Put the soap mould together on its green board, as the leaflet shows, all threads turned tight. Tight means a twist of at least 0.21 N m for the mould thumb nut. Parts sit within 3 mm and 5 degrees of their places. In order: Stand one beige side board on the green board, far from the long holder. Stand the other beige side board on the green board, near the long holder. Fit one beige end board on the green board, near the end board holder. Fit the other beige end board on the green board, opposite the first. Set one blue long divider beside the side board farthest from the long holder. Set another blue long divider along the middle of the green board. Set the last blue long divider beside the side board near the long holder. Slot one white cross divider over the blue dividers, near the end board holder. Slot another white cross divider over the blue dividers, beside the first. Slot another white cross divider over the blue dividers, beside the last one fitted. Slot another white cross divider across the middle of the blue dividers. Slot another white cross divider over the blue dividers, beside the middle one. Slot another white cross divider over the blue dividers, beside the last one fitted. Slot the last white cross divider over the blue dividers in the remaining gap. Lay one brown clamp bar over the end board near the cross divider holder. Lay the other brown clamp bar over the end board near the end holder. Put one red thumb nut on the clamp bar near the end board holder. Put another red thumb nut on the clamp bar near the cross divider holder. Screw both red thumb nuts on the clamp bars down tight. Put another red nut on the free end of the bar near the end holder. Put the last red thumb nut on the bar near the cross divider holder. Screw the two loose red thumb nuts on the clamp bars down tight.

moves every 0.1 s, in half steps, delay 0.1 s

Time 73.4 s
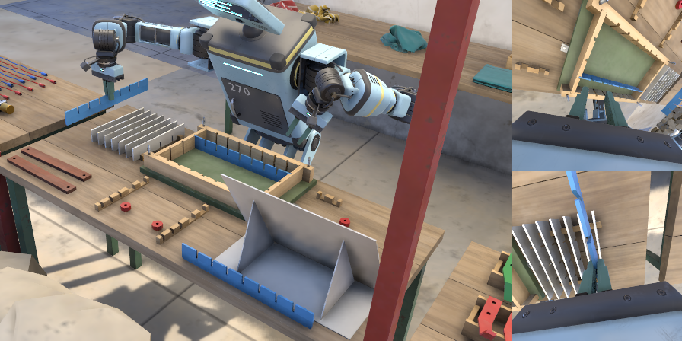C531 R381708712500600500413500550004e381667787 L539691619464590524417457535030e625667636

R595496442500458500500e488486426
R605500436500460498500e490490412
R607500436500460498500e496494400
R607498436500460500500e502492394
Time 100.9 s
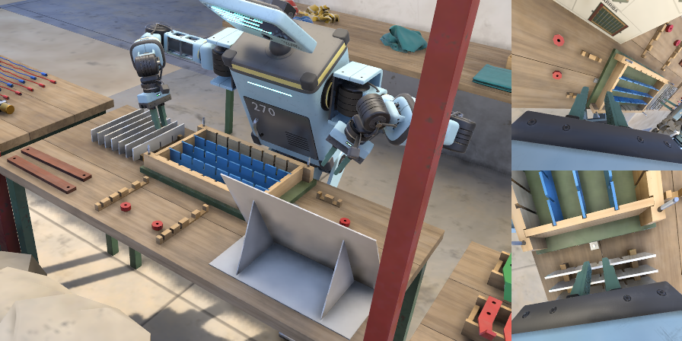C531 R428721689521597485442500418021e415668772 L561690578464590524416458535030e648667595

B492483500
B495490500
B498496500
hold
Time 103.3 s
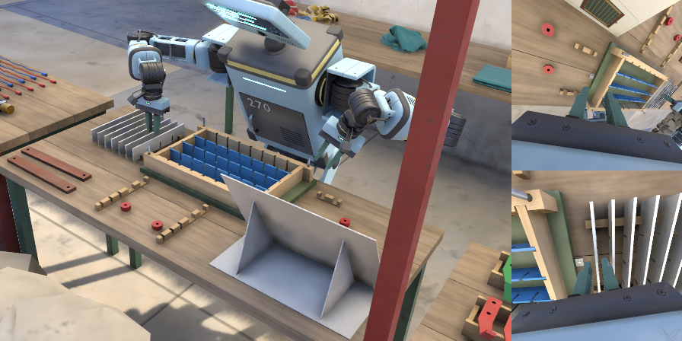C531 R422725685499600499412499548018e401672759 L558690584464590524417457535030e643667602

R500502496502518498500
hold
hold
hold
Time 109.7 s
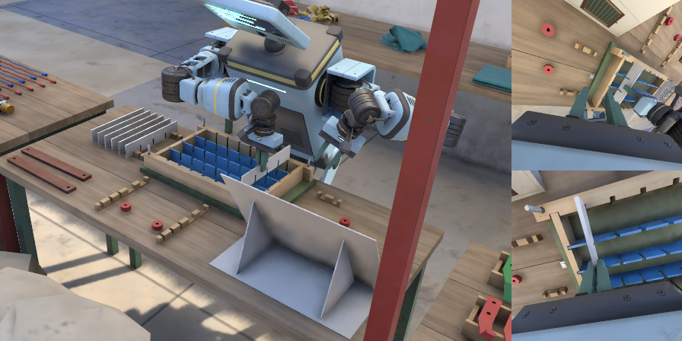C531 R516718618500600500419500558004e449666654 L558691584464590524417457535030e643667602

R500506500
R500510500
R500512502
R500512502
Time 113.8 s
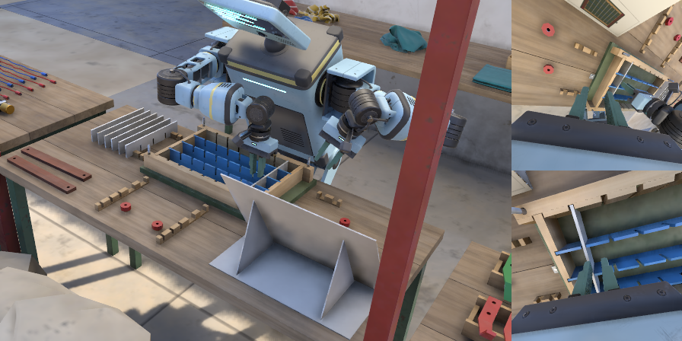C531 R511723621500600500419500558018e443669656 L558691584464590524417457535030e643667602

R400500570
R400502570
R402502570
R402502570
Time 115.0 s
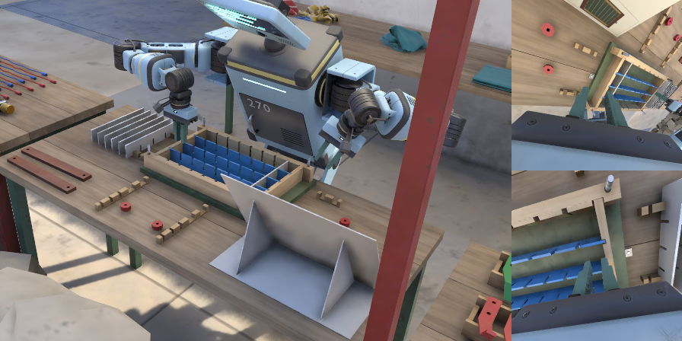C531 R443722669500600500419500558018e396669734 L558691584464590524417457535030e643667602

R404500568e517500630
R409500564
R423502554
R439508541
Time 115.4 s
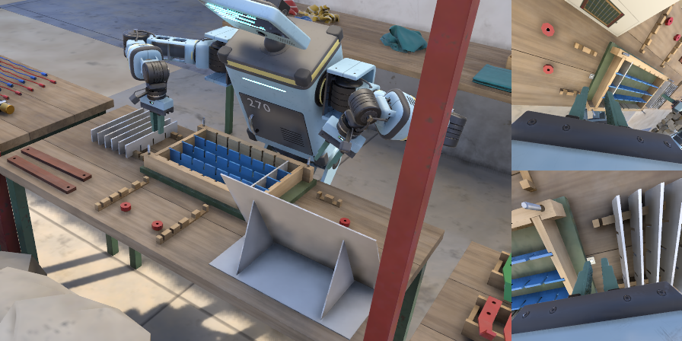C531 R423722684500600500419500558018e401669759 L558691584464590524417457535030e643667602

R461514525
R478518513500498500500
R492512506
hold
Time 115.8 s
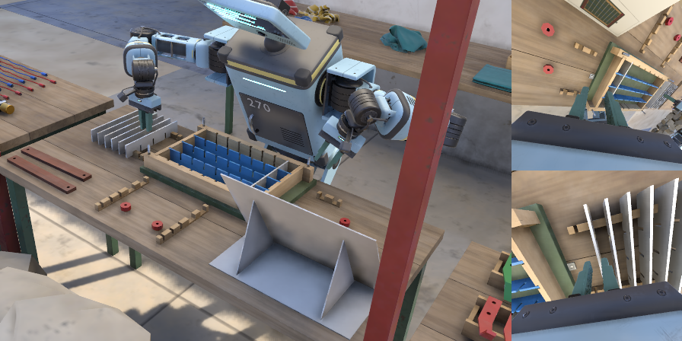C531 R415725689500600500418500558018e403670765 L558691584464590524417457535030e643667602

hold
hold
hold
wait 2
R504514498
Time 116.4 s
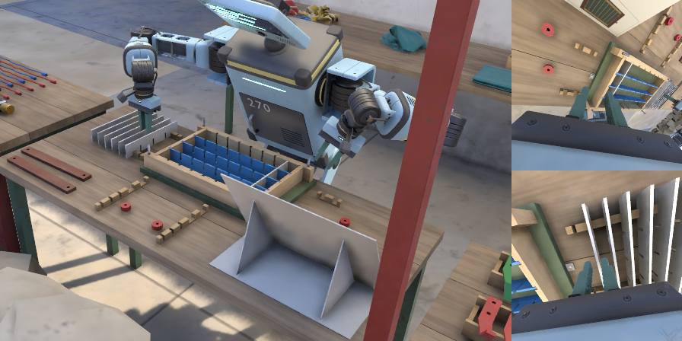C531 R415725689500600500418500558018e403670765 L558691584464590524417457535030e643667602

R506528496
R504538496
R502540498
R500534500
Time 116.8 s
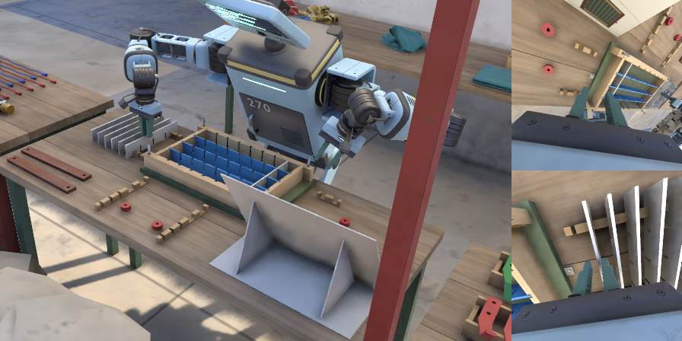C531 R416732689500600500418500558018e402671764 L558691584464590524417457535030e643667602

R500524500
R500512500
hold
hold
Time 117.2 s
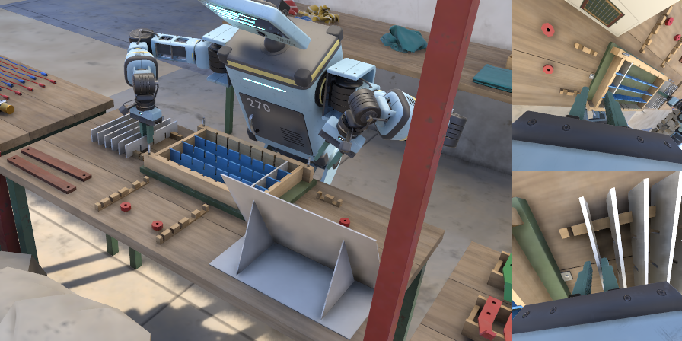C531 R416736689500600500418500558018e402672763 L558691584464590524417457535030e643667602

R500500500500502500482
hold
hold
hold
R506496496
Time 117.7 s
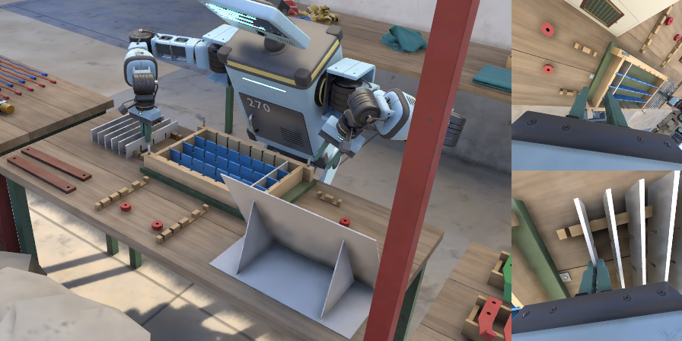C531 R415736689499600501419499558004e402672764 L557690585464590524417458535030e643667602

R506478496
R506456496
R508442496
R510434494
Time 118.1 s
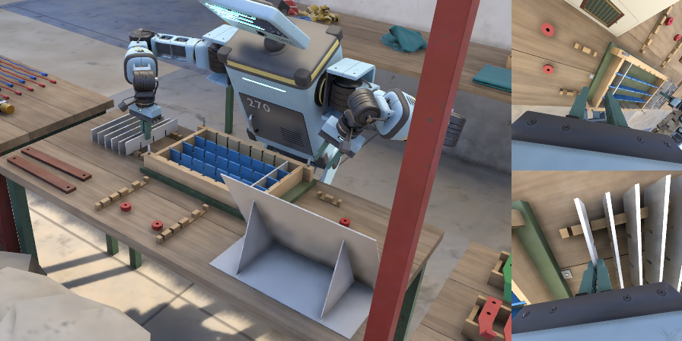C531 R415732689499600501419498558004e402671764 L557691584464590524417458535030e643667602

R508432494
R514436490
R524442481e487484468
R533448475e485480458
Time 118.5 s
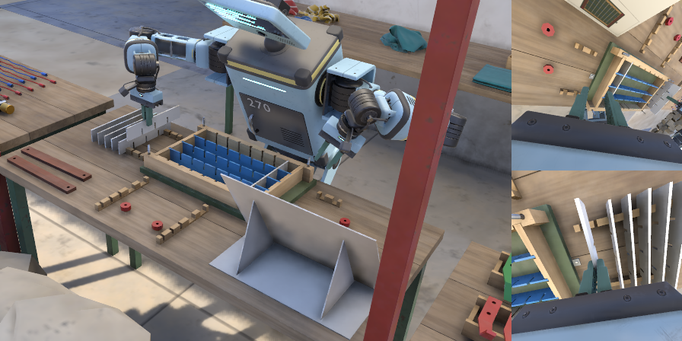C531 R419716687500600500419500558004e401668760 L558691584464590524417457535030e643667602

R545458467e483480444
R557468461
R573480450
R585490440
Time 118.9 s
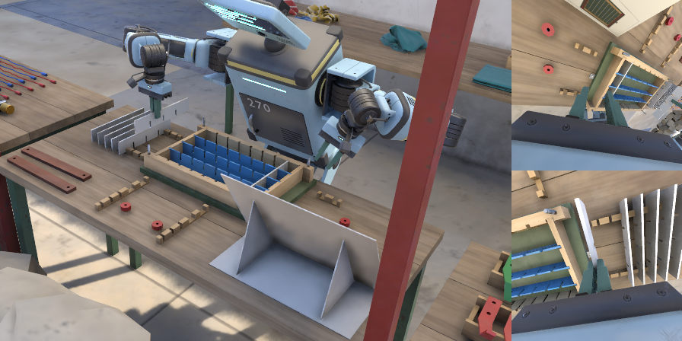C531 R428708680500600500419500558004e398665750 L558691584464590524417458535030e643667602

R589496436e493482380
R589500436e503478380
R589500438
R591500438
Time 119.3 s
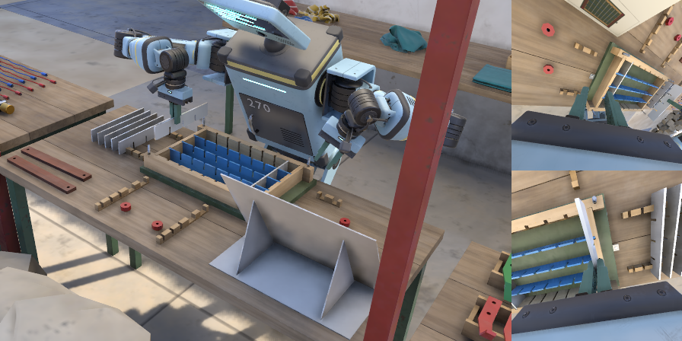C531 R447707666500600500419500558004e397661724 L558691584464590524416458535030e643667602

R589500438
R589500438
R589500438
R589500438e562484399
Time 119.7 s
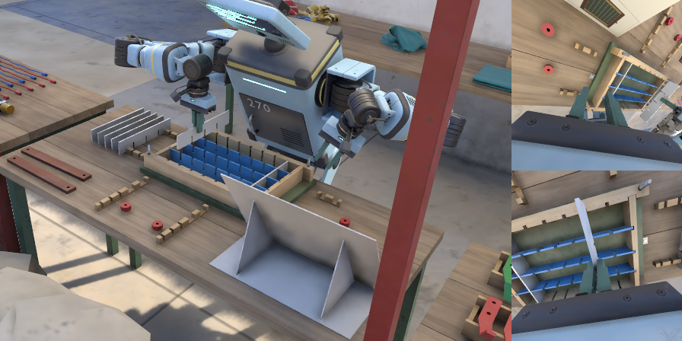C531 R467707653500600500419500558004e404658697 L558691584464590524416458535030e643667602

R589500436
R587498438
R581502444
R571506450
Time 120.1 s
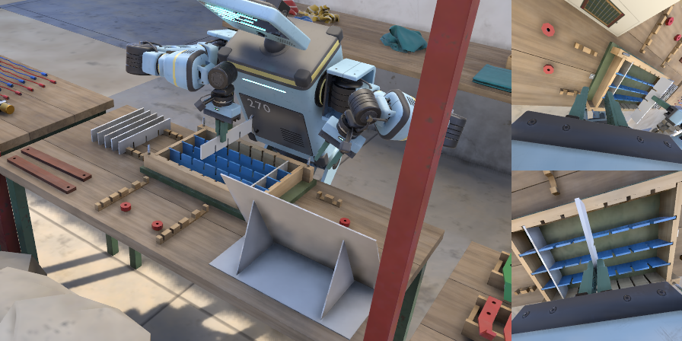C531 R489707637500600500419500558004e423656671 L558691584464590524416458535030e643667602

R553508461
R541512471
R533516475
R529520477
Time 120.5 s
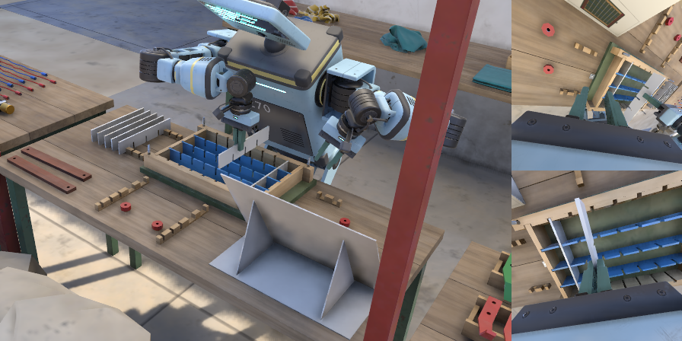C531 R499708630500600500419500558004e431657665 L558691584464590524417458535030e643667602

R526528481
R522534485
R514534490
R506528496
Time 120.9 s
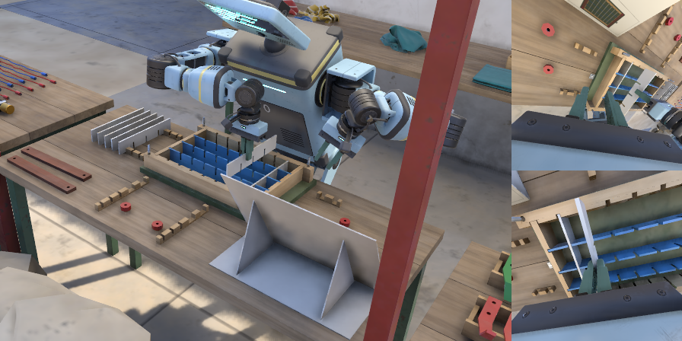C531 R505714625500600500419500558004e437660660 L558691584464590524417457535030e643667602

R502516500
R500506500
hold
hold
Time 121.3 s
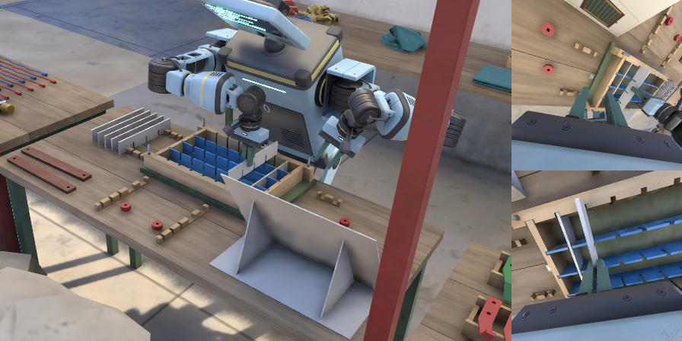C531 R506719625500600500419500558004e438662660 L558691584464590524417457535030e643667602

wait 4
R500504500
R498508500
R500510500
R500510500
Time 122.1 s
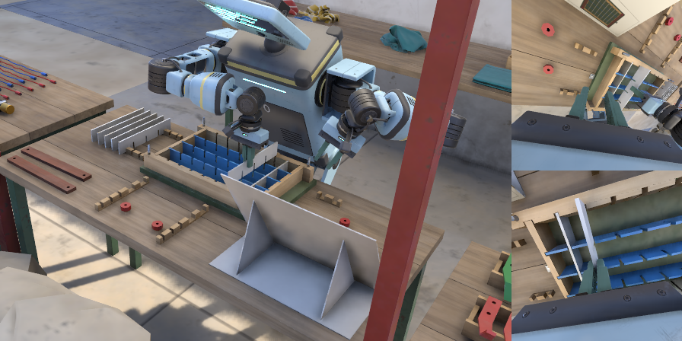C531 R506720625500600500419500558004e438663660 L558691584464590524417457535030e643667602

R500510500
R500510500
R500512500
R500512500
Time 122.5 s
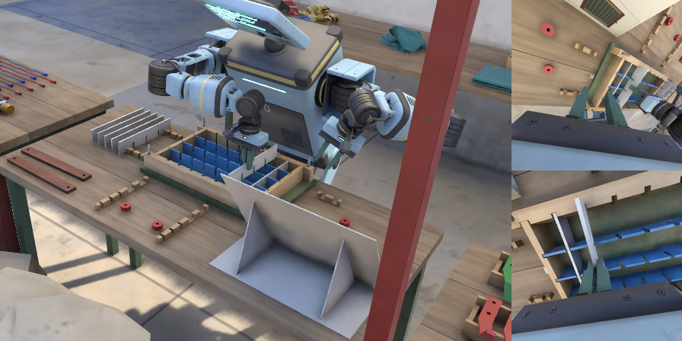C531 R506722625500600500419500558004e438664660 L558691584464590524417457535030e643667602

R500512500
R500510500
R500510500
R500510500
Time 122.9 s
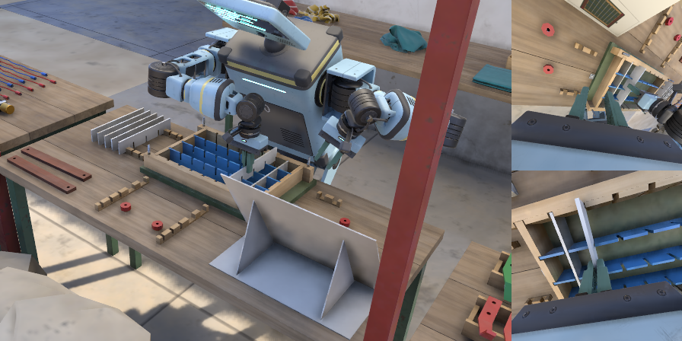C531 R506724625500600500419500558004e438665660 L558691584464590524417457535030e643667602

R500510500
R500510500
R500512500
R500512500
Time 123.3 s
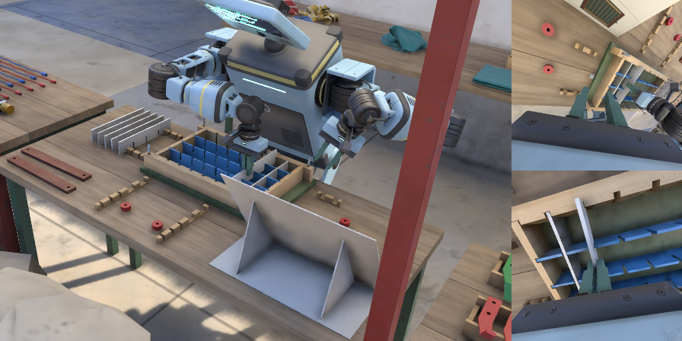C531 R506727625500600500419500558004e438667659 L558691584464590524417457535030e643667602

R500512500
R500510500
R500510500
R500510500
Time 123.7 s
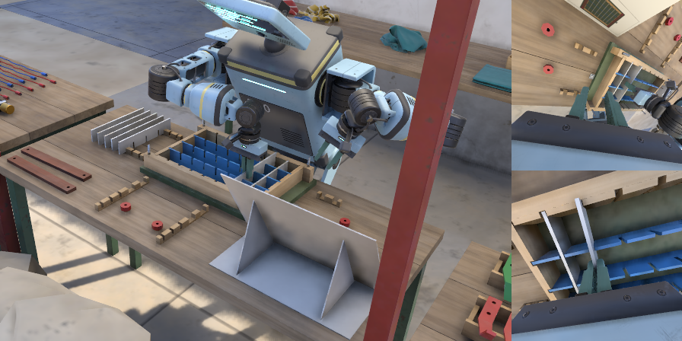C531 R506729625500600500419500558004e438668659 L558691584464590524417457535030e643667602

R500510500
R500510500
R500512500
R500510500
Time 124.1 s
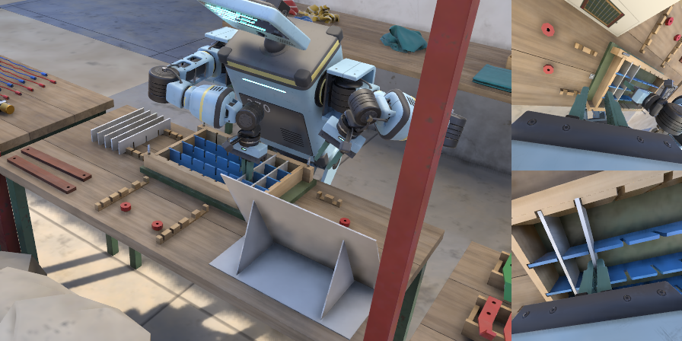C531 R506732625500600500419500558004e438669659 L558691584464590524417457535030e643667602

hold
hold
R500504500500500500517
hold
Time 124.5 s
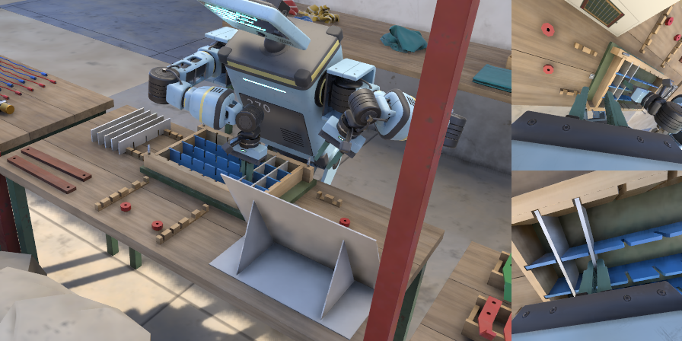C531 R506733625500600500419500558004e438670659 L558691584464590524417457535030e643667602

hold
R500498500
R500490500
R500472500
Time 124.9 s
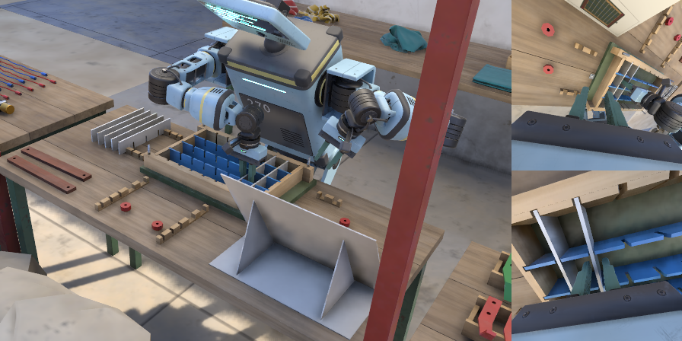C531 R506733625500600500419500558021e438670659 L558691584464590524417457535030e643667602

R492458506500500500497e492468506
R474452519
R451458533
R425478552
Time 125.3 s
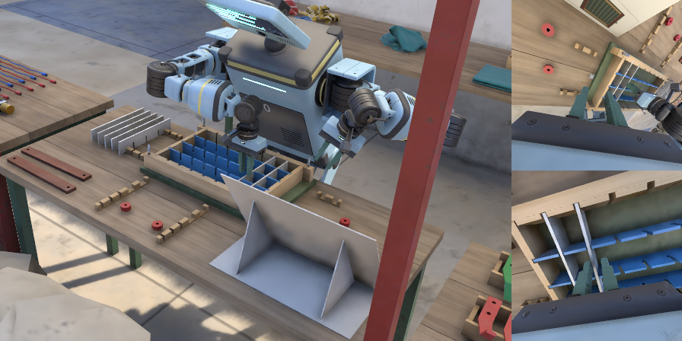C531 R502724627500600500419500558018e432663663 L558691584464590524417457535030e643667602

R407494564
R402500570
R404500570
R404500570
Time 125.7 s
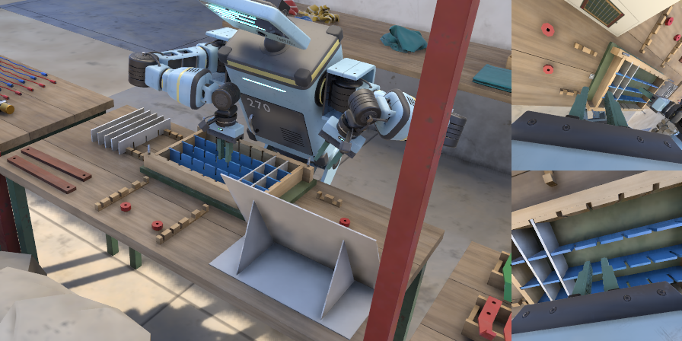C531 R482722641501600499419501558018e413664682 L558691584464590524417457535030e643667602

R404502568e433500612
R404502568e443498619
R404500568e453502627
R404498568e463504635
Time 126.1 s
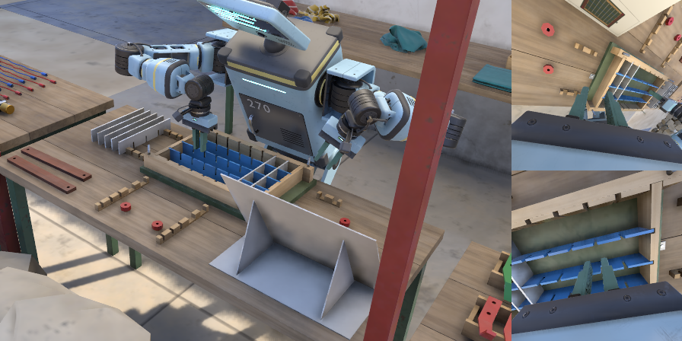C531 R463722655501600500419501558018e402664701 L558691584464590524417457535030e643667602

R404502570e477508637
R404500568e489506638
R404500568
R404500568
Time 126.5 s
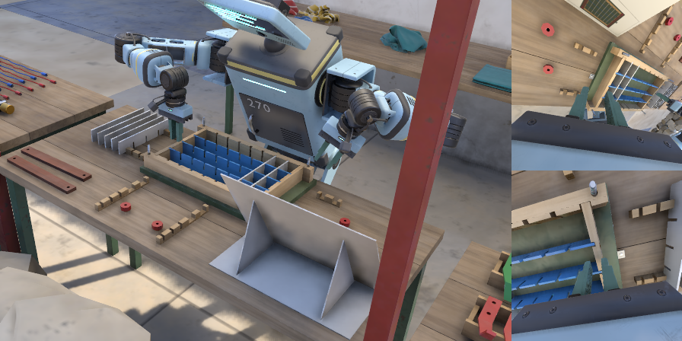C531 R442722670501600500419501558018e396665732 L558691584464590524417457535030e643667602

R405500566
R407500564
R415502560
R427504550
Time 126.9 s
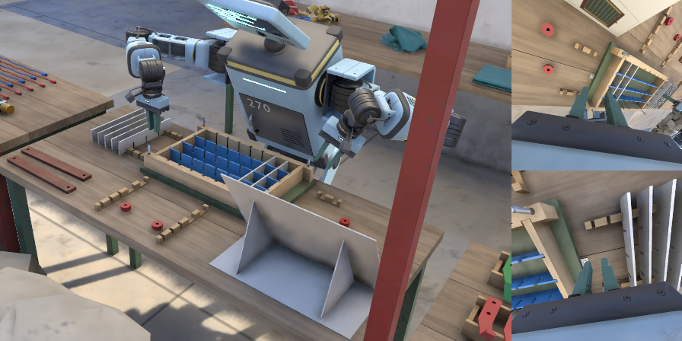C531 R421722685501600500419501558018e401668759 L558691584464590524417457535030e643667602

R445508537500498502500
R469516523
R484518510
hold
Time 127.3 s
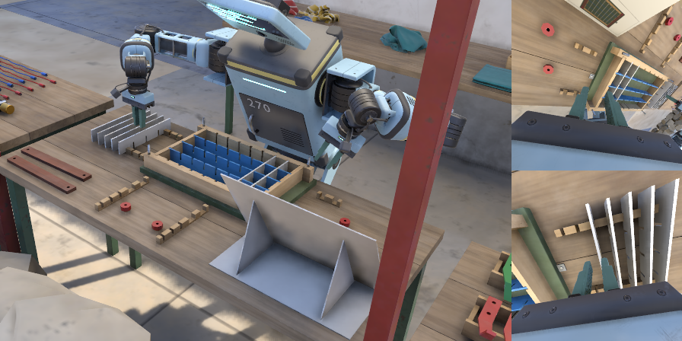C531 R408725694500600500418500558018e406670771 L558691584464590524417457535030e643667602

hold
hold
hold
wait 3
R504514498
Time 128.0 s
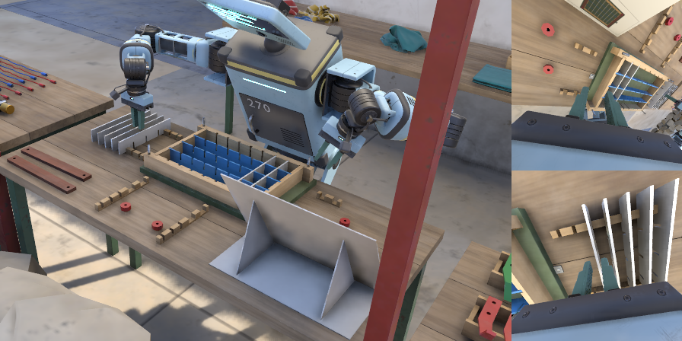C531 R408726694500600500418500558018e406670771 L558691584464590524417457535030e643667602

R506528496
R504536496
R502540500
R500534500
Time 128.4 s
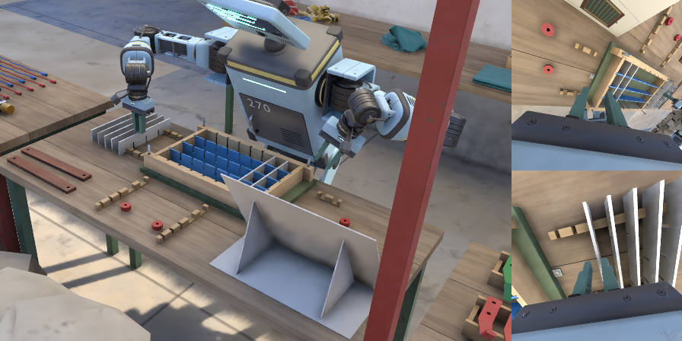C531 R409731694500600500418500558018e405670770 L558691584464590524417457535030e643667602

R500524500
R500512500
hold
hold
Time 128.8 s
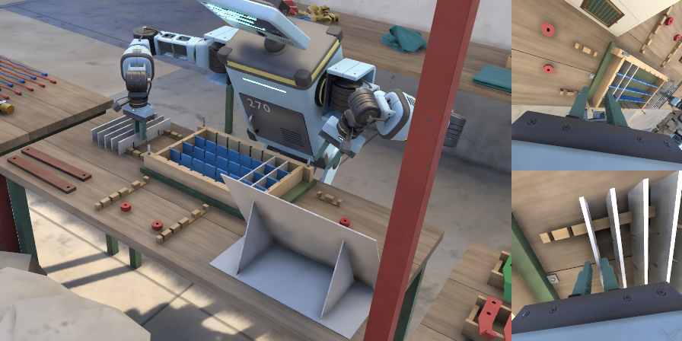C531 R409736694500600500418500558018e405671769 L558691584464590524417457535030e643667602

R500500500500500500482
hold
hold
hold
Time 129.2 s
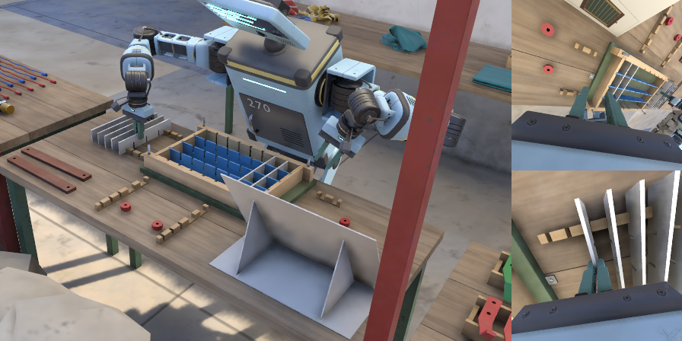C531 R408736694499600501418499558004e405671770 L557691585464590524417458535030e643667602

R506488498
R506468496
R506450496
R508438496
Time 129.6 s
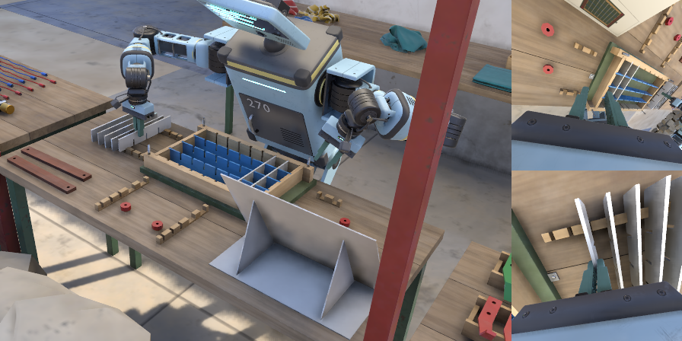C531 R408732694499600501418498558004e405671770 L557691584464590524417458535030e643667602

R508434494
R510436492
R518440488
R528444481
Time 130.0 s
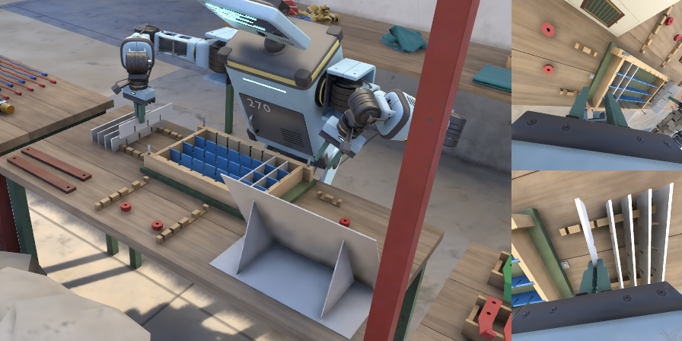C531 R410718692500600500418500558004e405669769 L558691584464590524417457535030e643667602

R537452473e483480460 Le500502500
R547462465e481476450
R559472457e480476434
R575484448
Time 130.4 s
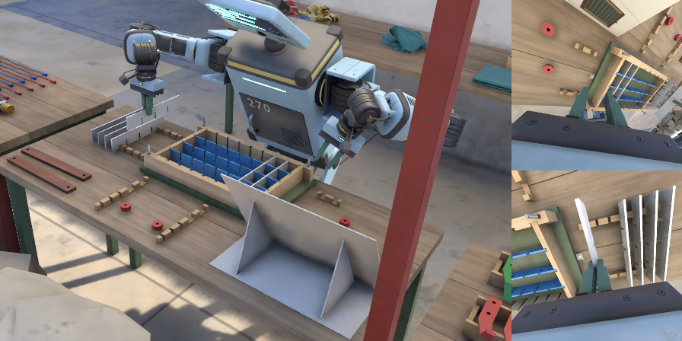C531 R422708684499600500418500558004e400664757 L558691584464590524417457535030e643667602

R585492440
R589498438
R589500438e493476384
R589500438500502498500e503470382
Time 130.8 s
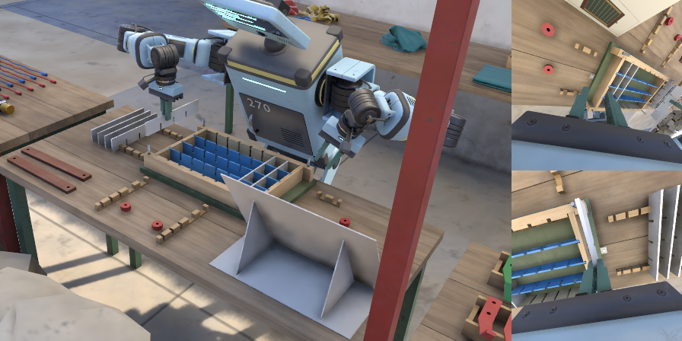C531 R441707671499600500418499558004e397659733 L558691584464590524416458535030e643667602

R587498438
R587500440
R587500438
R587500438
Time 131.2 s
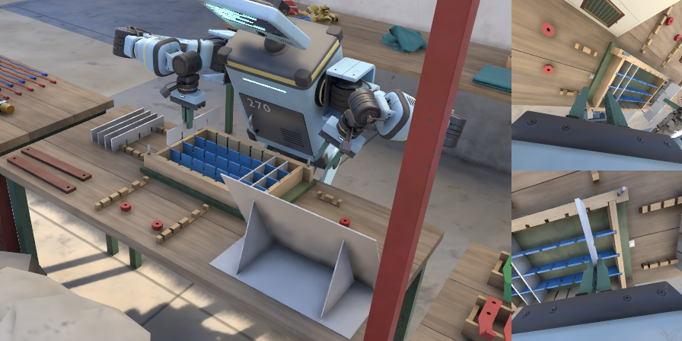C531 R460706657500600500419500558004e401654706 L558691584464590524416458535030e643667602

R587500438e552484391
R587500440e560480399
R581500444
R573504448
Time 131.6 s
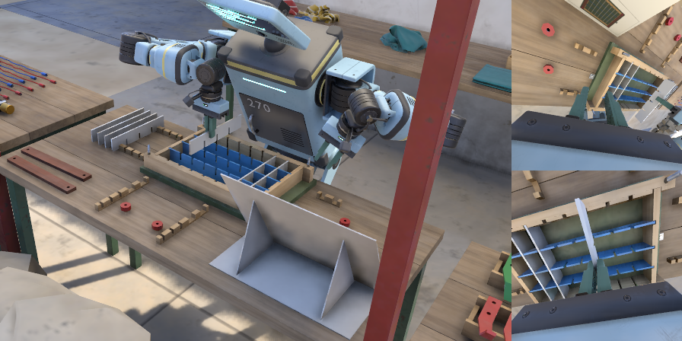C531 R477706645500600500419500558004e410651688 L558690584464590524417457535030e643667602

R559510459
R545510467
R535514475
R532518479
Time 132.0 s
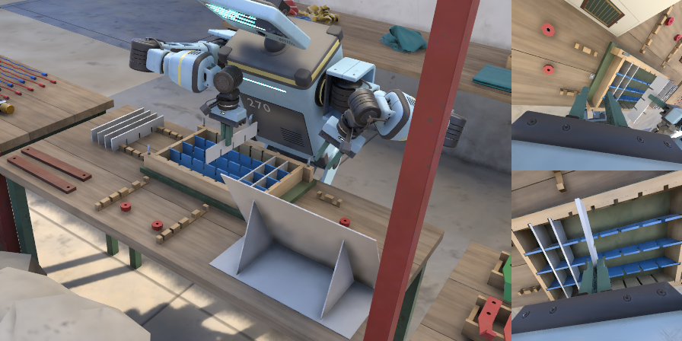C531 R489708637500600500419500558004e421652674 L558691584464590524417457535030e643667602

R528524479
R522532483
R516534490
R508530494
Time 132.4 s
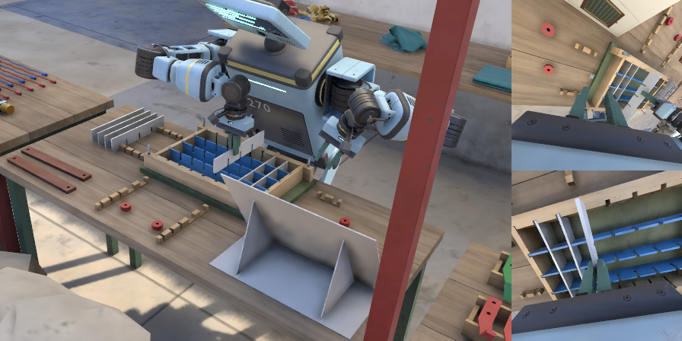C531 R495715633500600500419500558004e427655669 L558691584464590524417457535030e643667602

R504522498
R502510498
R500502500
hold
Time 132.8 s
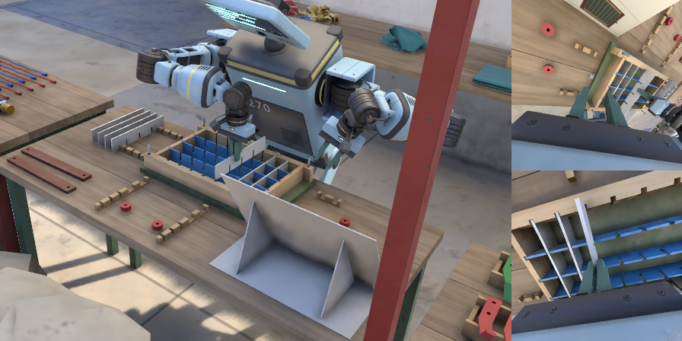C531 R496719632500600500419500558004e428657667 L558691584464590524417457535030e643667602

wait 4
R500500500
R498504498
R498508498
R500510500
R500510500
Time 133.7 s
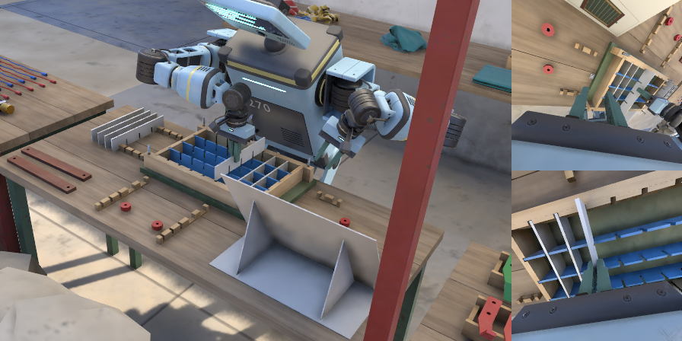C531 R496720632500600500419500558004e428658667 L558691584464590524417457535030e643667602

R500512500
R500512500
R502510500
R502510500
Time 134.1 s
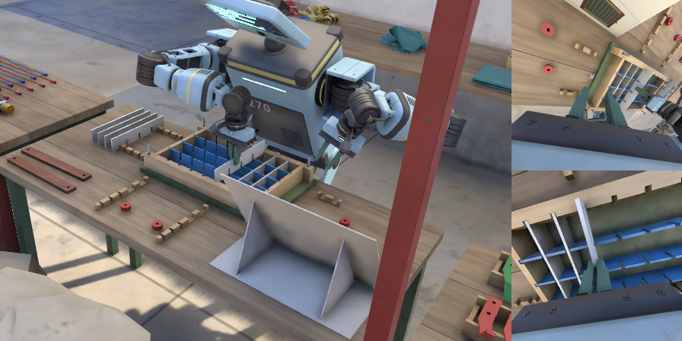C531 R496723632500600500419500558004e428660667 L558691584464590524417457535030e643667602

R500510500
R500510500
R500512500
R500512500
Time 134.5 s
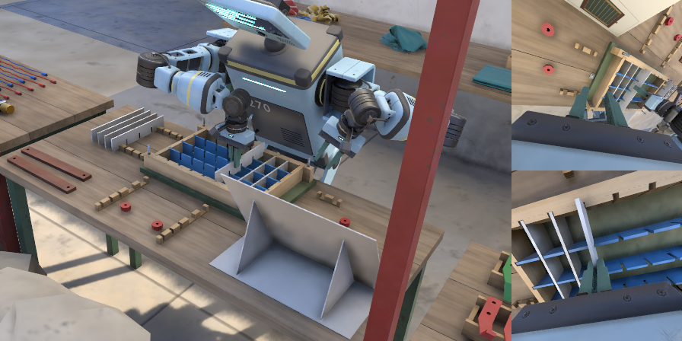C531 R496725632500600500419500558004e428661667 L558691584464590524417457535030e643667602

R500510500
R500510500
R500510500
R500510500
